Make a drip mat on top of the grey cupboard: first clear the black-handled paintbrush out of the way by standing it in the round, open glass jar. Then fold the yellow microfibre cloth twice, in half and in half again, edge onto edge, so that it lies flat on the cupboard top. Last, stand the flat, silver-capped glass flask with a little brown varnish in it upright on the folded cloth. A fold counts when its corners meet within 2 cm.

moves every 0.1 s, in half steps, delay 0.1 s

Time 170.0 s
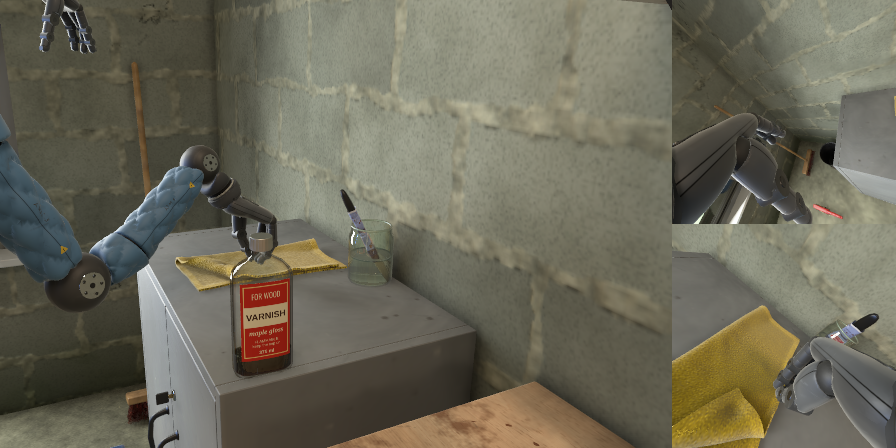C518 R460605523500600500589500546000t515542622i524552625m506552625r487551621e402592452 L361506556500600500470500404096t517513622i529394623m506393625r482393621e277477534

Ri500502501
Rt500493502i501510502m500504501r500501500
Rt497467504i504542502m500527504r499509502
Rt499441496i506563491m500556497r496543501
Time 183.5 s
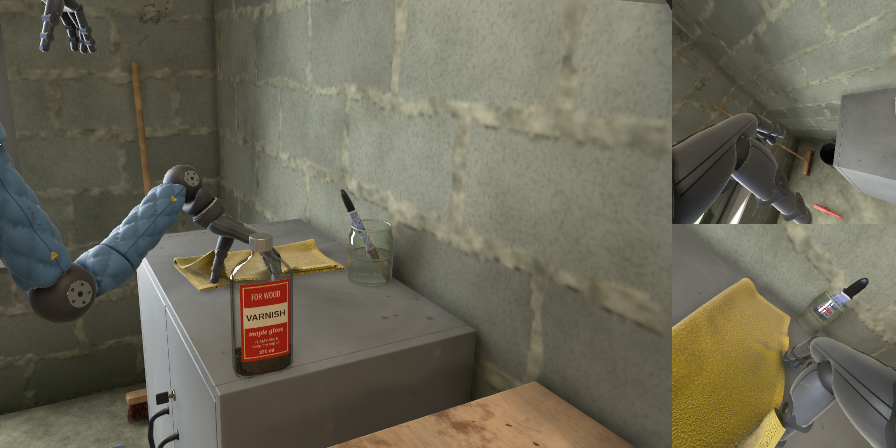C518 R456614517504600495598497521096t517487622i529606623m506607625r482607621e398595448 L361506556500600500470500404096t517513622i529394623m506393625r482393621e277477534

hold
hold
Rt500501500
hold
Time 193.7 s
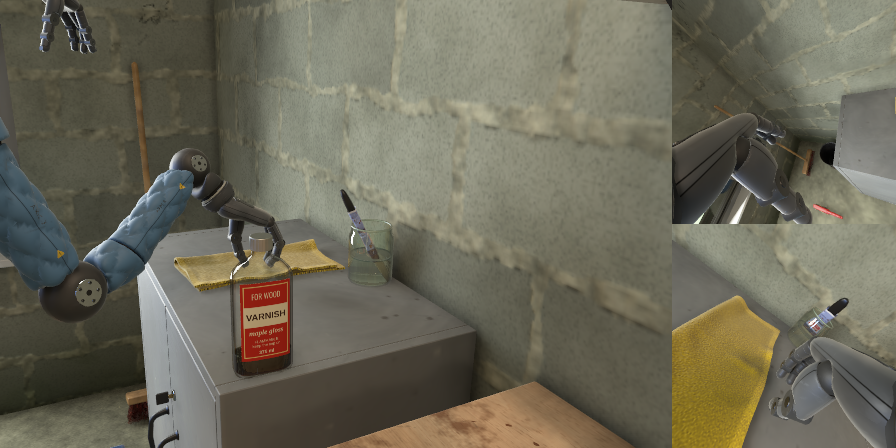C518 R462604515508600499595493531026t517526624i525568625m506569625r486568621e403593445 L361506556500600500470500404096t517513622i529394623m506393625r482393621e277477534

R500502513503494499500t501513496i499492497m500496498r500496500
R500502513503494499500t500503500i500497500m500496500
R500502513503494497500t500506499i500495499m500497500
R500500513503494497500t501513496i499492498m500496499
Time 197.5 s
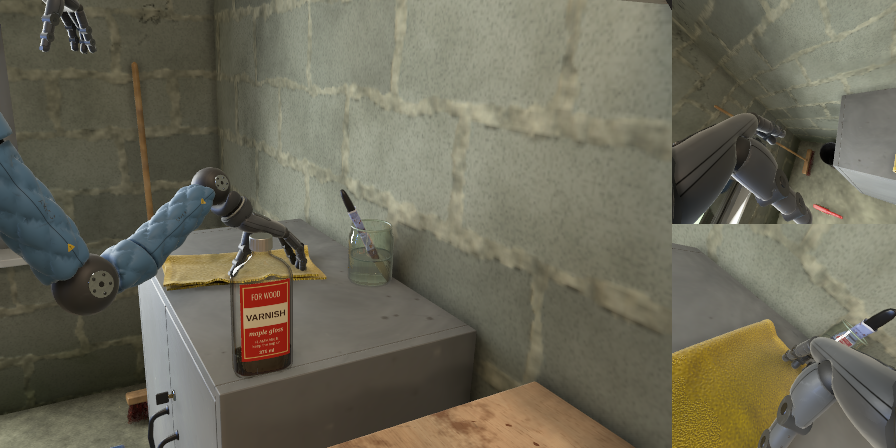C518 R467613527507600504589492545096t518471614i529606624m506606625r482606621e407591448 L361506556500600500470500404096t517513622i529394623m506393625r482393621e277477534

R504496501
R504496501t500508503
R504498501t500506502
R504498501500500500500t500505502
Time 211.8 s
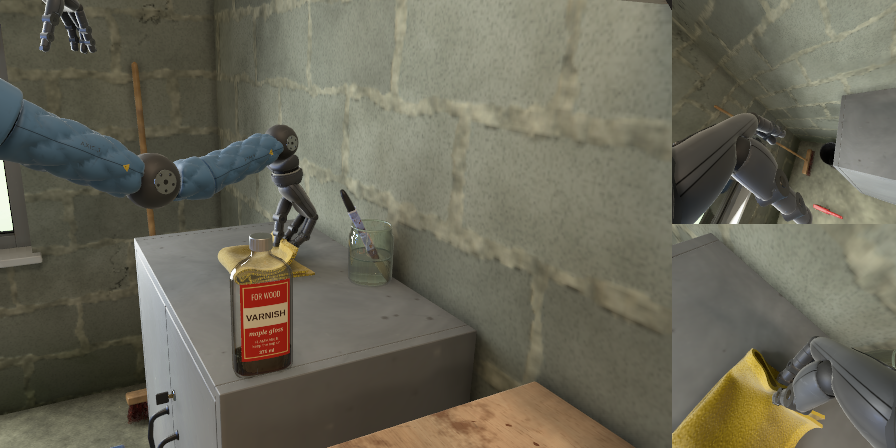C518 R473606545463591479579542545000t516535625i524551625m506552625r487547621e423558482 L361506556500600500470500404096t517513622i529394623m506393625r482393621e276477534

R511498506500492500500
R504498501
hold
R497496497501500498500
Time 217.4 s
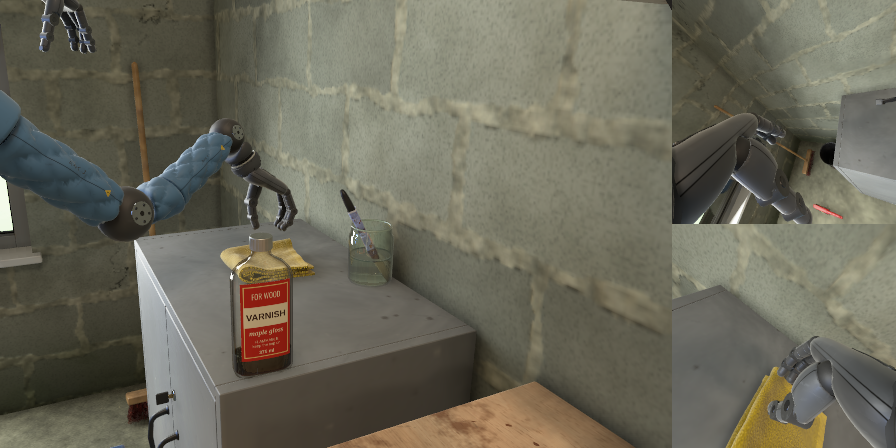C518 R463599557493600496589508545041t517518623i526575624m506576625r485576621e412573479 L361506556500600500470500404096t517513622i529394623m506393625r482393621e277477534

R534514517491500520500m500506500
R529522513492500516500t500498500
R518530509496500511500
R508532503
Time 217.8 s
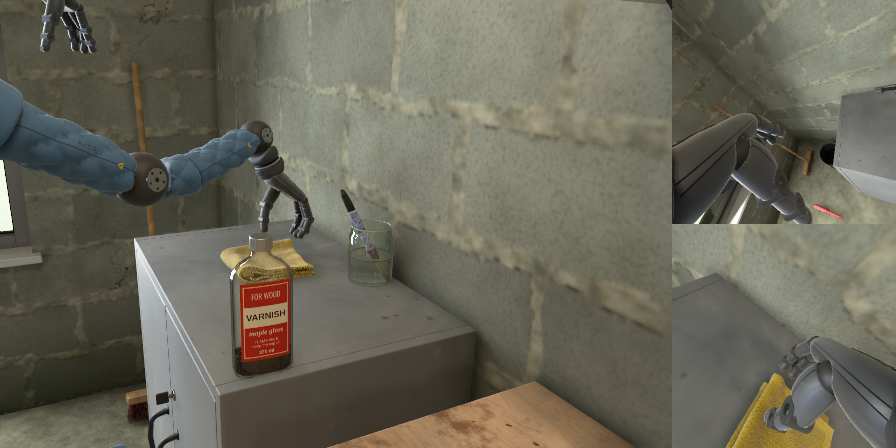C518 R470604561479597489587523544058t517509623i527584624m506584625r484584621e417559487 L361506556500600500470500405096t517513622i529394623m506393625r482393621e277477534

R501528498500500500500
R491516495
R486500493
R484496490
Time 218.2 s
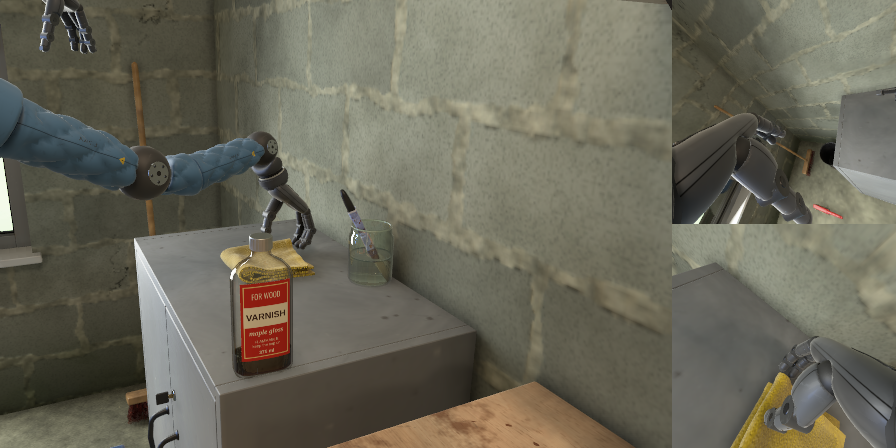C518 R470609561478597489587524544058t517510623i527584624m506584625r484584621e417557488 L361506556500600500470500404096t517513622i529394623m506393625r482393621e276477534

R484496490
R484496490
R486494491
R492484493
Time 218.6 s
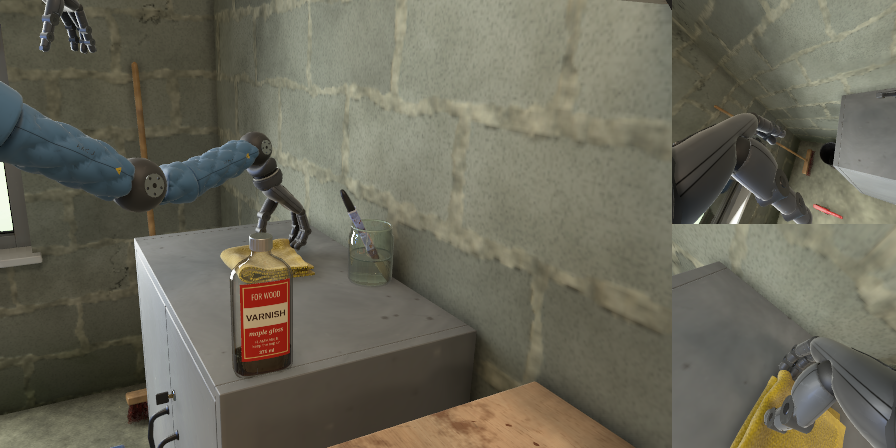C518 R467609559479597489587524544058t517510623i527584624m506584625r484584621e416562486 L361506556500600500470500404096t517513622i529394623m506393625r482393621e276477534

R498472499
R498460499
R493454495
R492460493
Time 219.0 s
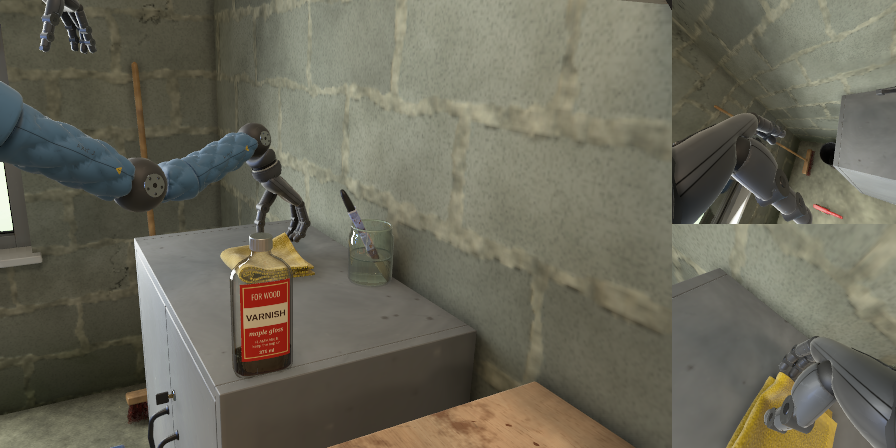C518 R467603559479597489587524544058t517510623i527584624m506584625r484584621e416562486 L361506556500600500470500404096t517513622i529394623m506393625r482393621e277477534

R493470495
R497482497
hold
hold
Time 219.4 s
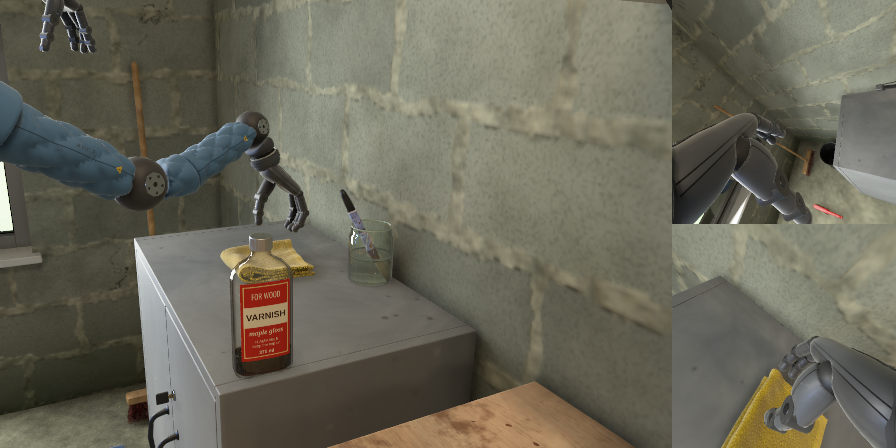C518 R467598558479597489587524544058t517510623i527584624m506584625r484584621e416561486 L361506556500600500470500405096t517513622i529394623m506393625r482393621e277477534

R496496499
R495496496500498500500t500498500i500502500m500502500r500502500
R494490483501494498500t500492500i501507500m500508500r499507500
R492484463501488496500t500489500i501510500m500511500r499510500
R489476443502480494500
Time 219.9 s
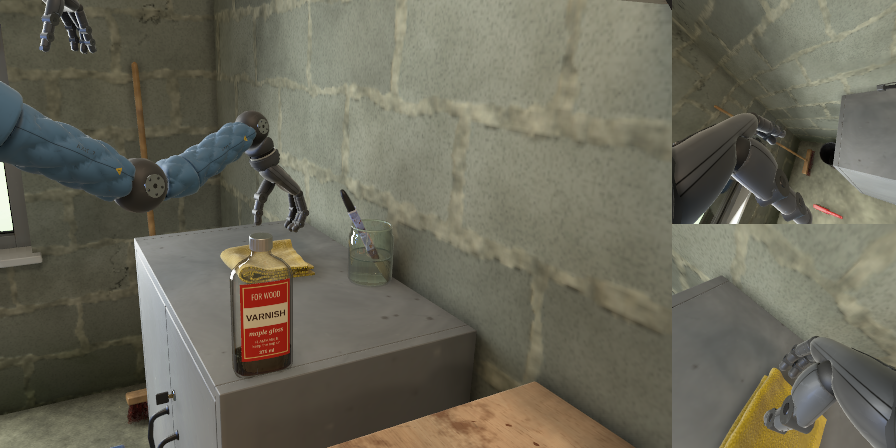C518 R466598557479597489586524545063t517507624i527587624m506587625r484587621e416563485 L361506556500600500470500405096t517513622i529394623m506393625r482393621e277477534

R487470425501474492500e515548435
R486464414502470490500
R485462412502468490500
R484466420501470492500
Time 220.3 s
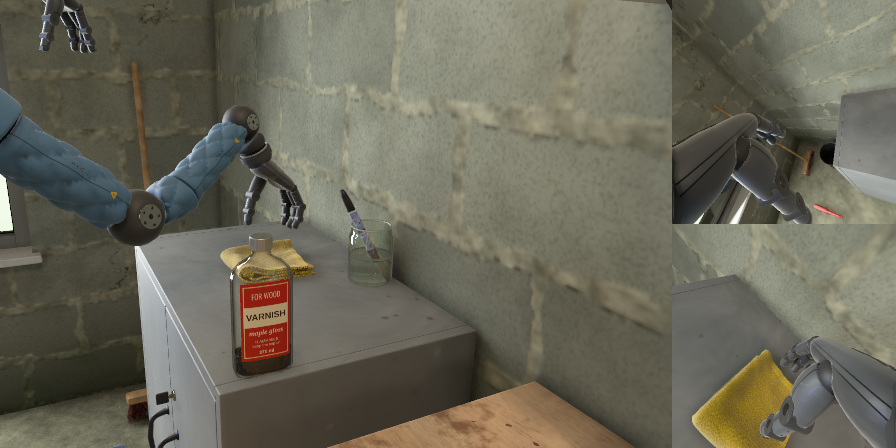C518 R464592542488598488578517561080t517498623i528594624m506595625r483595621e419574471 L361506556500600500470500405096t517513622i529394623m506393625r482393621e277477534

R488472434500476494500
R492480452501482498500
R494486470500490500500
R495492485500496500500
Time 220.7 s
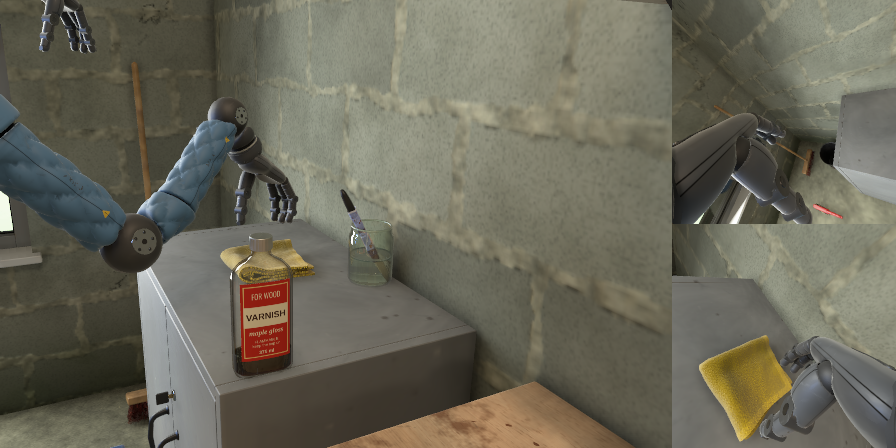C518 R463587528495599487566513574080t517498623i528594624m506595625r483595621e421579459 L361506556500600500470500404096t517513622i529394623m506393625r482393621e276477534

hold
hold
hold
R497492484501494498500
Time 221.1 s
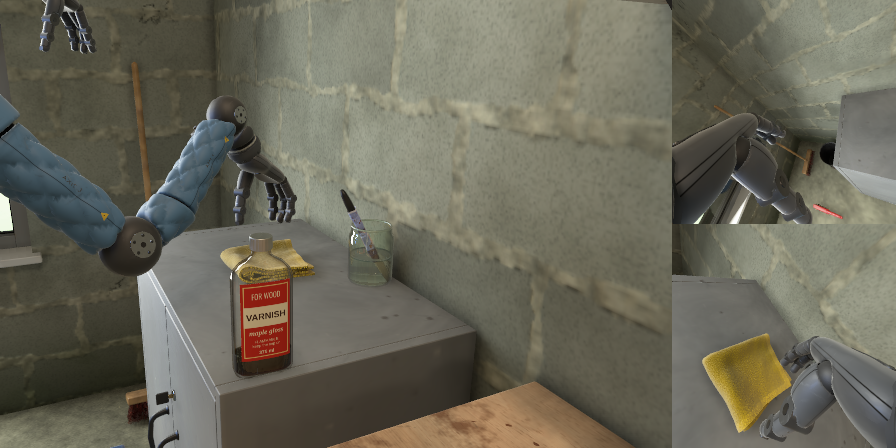C518 R462586526495599487564513575080t517498623i528594624m506595625r483595621e421579457 L361506556500600500470500405096t517513622i529394623m506393625r482393621e276477534

R493488468501488496500
R490484445500482494500
R486480427501476492500
R485476414503470492500
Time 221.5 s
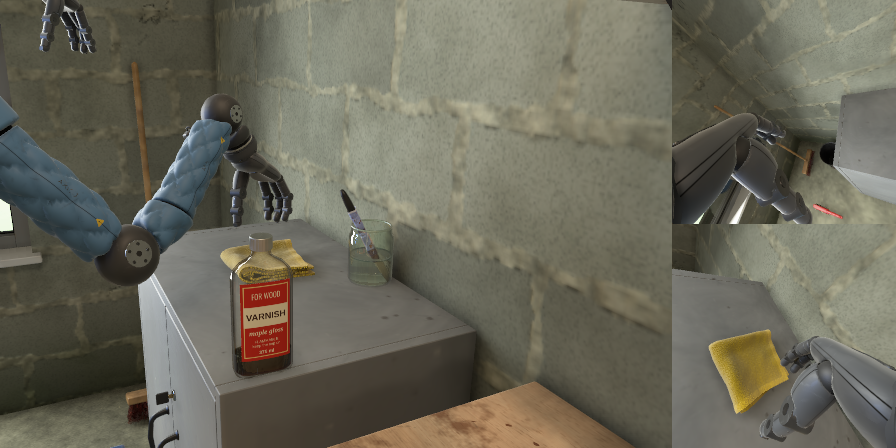C518 R461584518500599487556510582080t517498623i528594624m506595625r483595621e422581451 L361506556500600500470500405096t517513622i529394623m506393625r482393621e277477534

R484474403503468491500e511508410
R486474399502466490500e522492387
R485474401502464490500e526474371
R483474400502466490500e516464368
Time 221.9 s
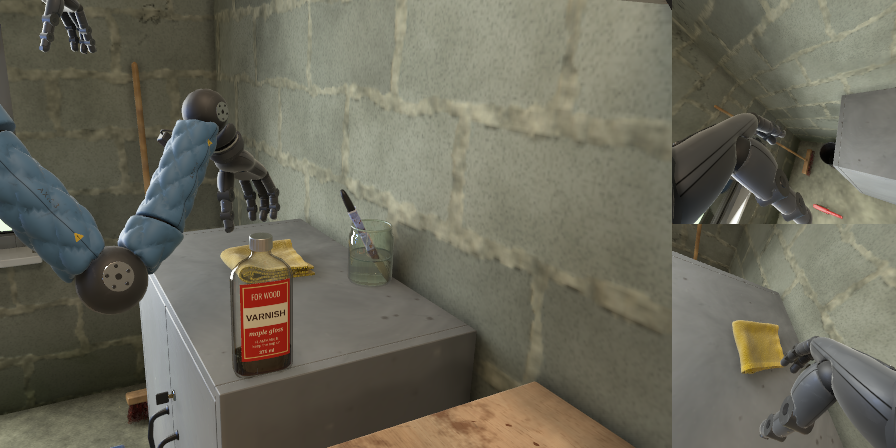C518 R459580500509599491538505592080t517498623i528594624m506595625r483595621e424582431 L361506556500600500470500405096t517513622i529394623m506393625r482393621e277477534

R481474400501466492500e497472386
R483474400501466492500e480480403
R485474401502466490500e471482411
R486474399502466490500e466480411
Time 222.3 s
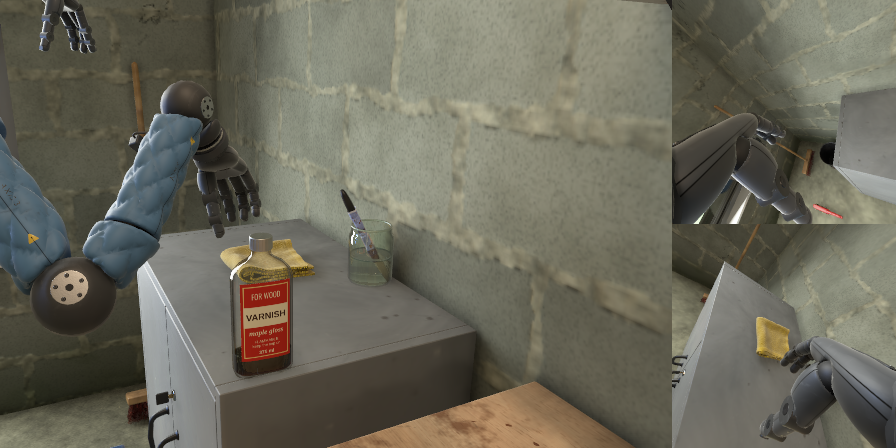C518 R456574479519598496513502599080t517498623i528594624m506595625r483595621e424577405 L361506556500600500470500405096t517513622i529394623m506393625r482393621e276477534

R486474399501466492500e462484424
R490474399501466492500e460478428
R496474399502466490500e461470426
R508472396503466491500e465454421
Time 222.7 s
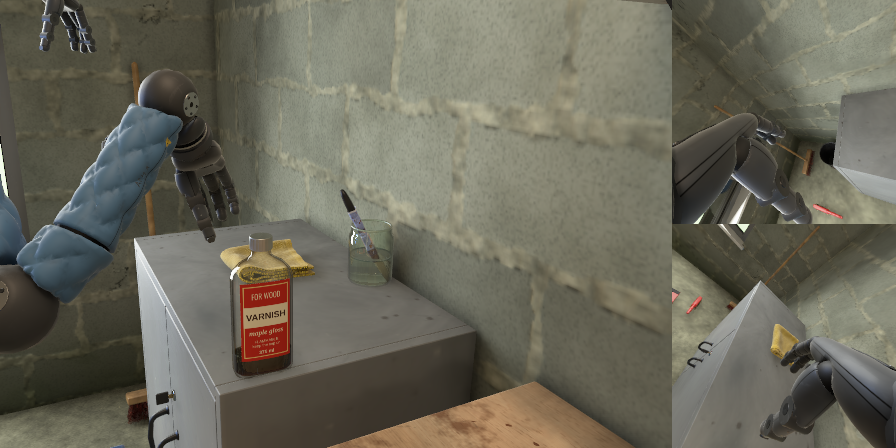C518 R454568455527596504484500599080t517498623i528594624m506595625r483595621e415573388 L361506556500600500470500405096t517513622i529394623m506393625r482393621e277477534

R523470402503468492500e478450437
R544472427500476494500e505460470
R558478453499486496500
R553486472499494497500
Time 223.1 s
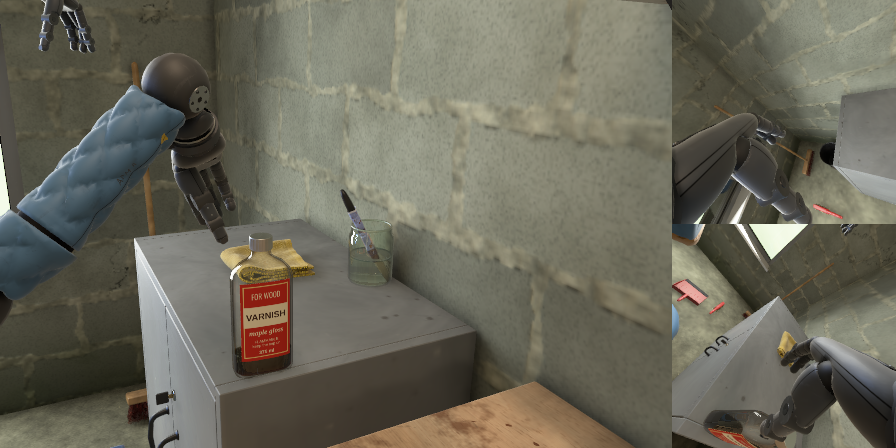C518 R461563437531594512463500593080t517498623i528594624m506595625r483595621e411564376 L361506556500600500470500405096t517513622i529394623m506393625r482393621e277477534

R535490485
R513494492500498500500
R501494496
hold
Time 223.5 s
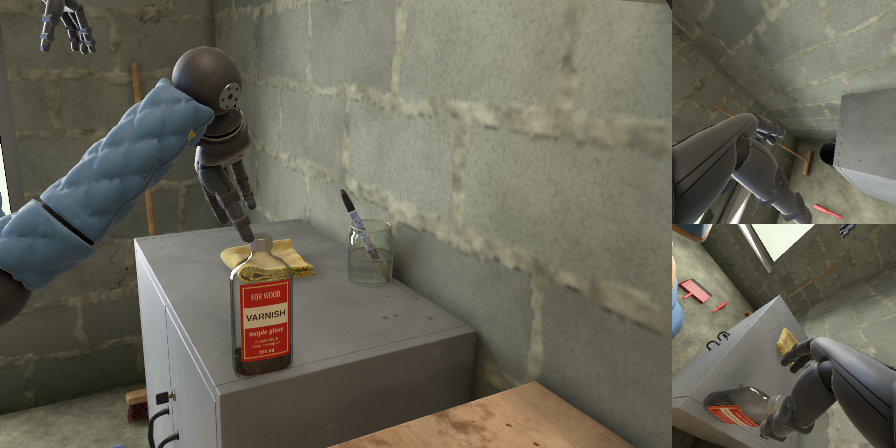C518 R468562435531594513461500592080t517498623i528594624m506595625r483595621e415561376 L361506556500600500470500405096t517513622i529394623m506393625r482393621e276477534

hold
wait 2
R504518495
R511538493501502498500
R516550497
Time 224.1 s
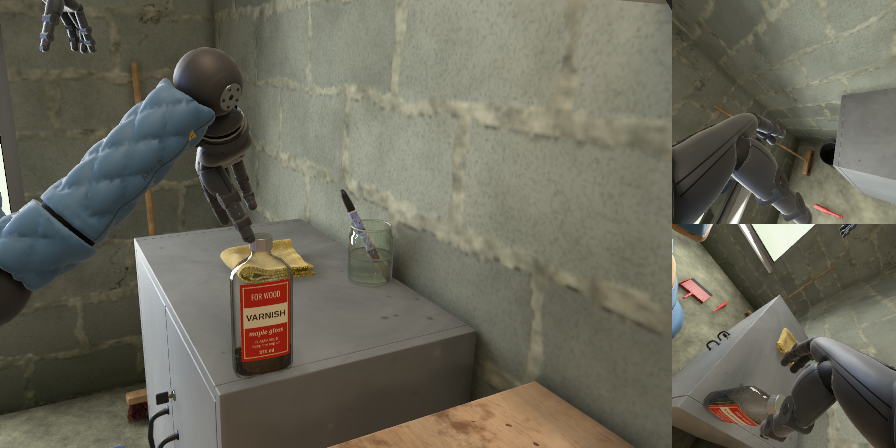C518 R468563434531594513461500592080t517498623i528594624m506595625r483595621e415561377 L361506556500600500470500404096t517513622i529394623m506393625r482393621e276477534

R516554502
R518556504
R517554506
R513544505
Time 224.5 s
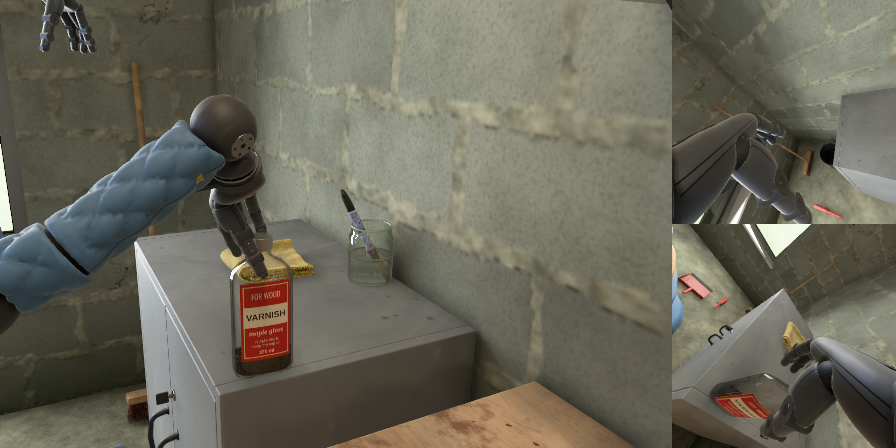C518 R473575435532594513462500592080t517498623i528594624m506595625r483595621e412566378 L361506556500600500470500404096t517513622i529394623m506393625r482393621e276477534

R508530503
R502514501
hold
hold
